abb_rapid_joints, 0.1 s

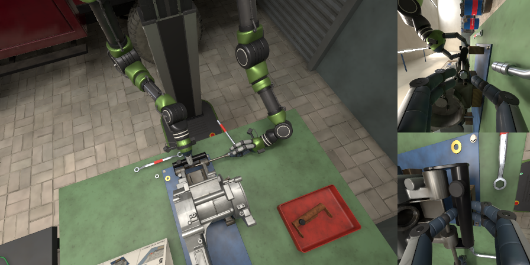R joints -20 -12 104 -27 -41 -146, 491 -115 864, 27 1 -96, -96 1 -27, 21, tips 0 -19 144, 12 19 146, -12 20 146. L joints 11 20 42 51 -77 -122, 527 81 862, 0 -100 0, 8 0 -100, 27, tips 0 23 145, 12 -22 147, -12 -22 147. Torso joints 725. Base. Camera 769 -126 1682, -43 10 -90, 33 94 -5
T_ROB_R: MoveAbsJ [-20.5,-12.3,103.5,-26.6,-40.6,-146.4], vmax, fine, tool0;
T_ROB_R: g_MoveTo 21.1;
T_ROB_R: Set_thumb [0.0,-18.7,144.1];
T_ROB_R: Set_index [11.5,19.4,146.0];
T_ROB_R: Set_middle [-11.5,19.7,146.2];
T_ROB_L: MoveAbsJ [10.8,20.0,41.9,51.4,-77.5,-122.2], vmax, fine, tool0;
T_ROB_L: g_MoveTo 27.2;
T_ROB_L: Set_thumb [0.0,22.5,145.2];
T_ROB_L: Set_index [11.5,-22.0,146.6];
T_ROB_L: Set_middle [-11.5,-21.7,146.7];
Set_torso [724.5];
Set_base [0.0,0.0,0.0];

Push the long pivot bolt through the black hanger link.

T_ROB_R: MoveAbsJ [-20.5,-12.4,103.9,-26.6,-40.8,-146.5], vmax, fine, tool0;
T_ROB_R: g_MoveTo 6.2;
T_ROB_R: Set_thumb [0.0,8.6,129.7];
T_ROB_R: Set_index [11.5,0.1,138.8];
T_ROB_R: Set_middle [-11.5,-0.7,138.9];
T_ROB_L: MoveAbsJ [9.0,19.9,42.1,51.5,-76.9,-120.2], vmax, fine, tool0;
T_ROB_L: g_MoveTo 27.5;
T_ROB_L: Set_thumb [0.0,22.2,145.1];
T_ROB_L: Set_index [11.5,-21.3,146.8];
T_ROB_L: Set_middle [-11.5,-21.1,146.5];
Set_base [0.0,-0.1,0.0];
